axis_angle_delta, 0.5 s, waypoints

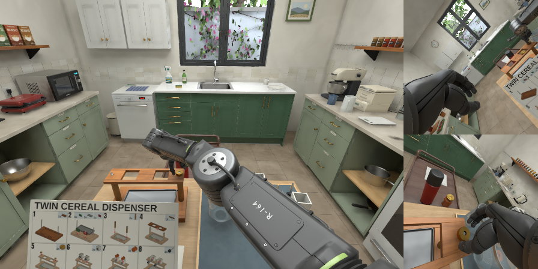R 710 -239 198, 0 0 -100, 34 -94 0, 40, tips 13 13 105, 20 66 105, 6 66 105, -9 34 55, -18 33 50. L 572 331 455, 36 -11 -93, -79 50 -36, 16, tips 13 -25 105, 20 -53 105, 5 -54 106, -8 -34 55, -18 -33 50. Base. Head -28 27. Camera 136 -41 670, 78 -41 -46, -47 -88 0

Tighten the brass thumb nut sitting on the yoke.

right position: 0.0 0.0 0.2; rotation: 0.00 0.01 1.00 39.1; gripper: 4.0; thumb: 0.0 0.0 0.0; index: 0.0 0.0 0.0; middle: 0.0 0.0 0.0; ring: 0.0 0.0 0.0; little: 0.0 0.0 0.0
left position: 0.0 0.0 0.0; gripper: 1.7; thumb: 0.0 0.0 0.0; index: 0.0 0.0 0.0; middle: 0.0 0.0 0.0; ring: 0.0 0.0 0.0; little: 0.0 0.0 0.0
base: 0.0 0.0 0.0
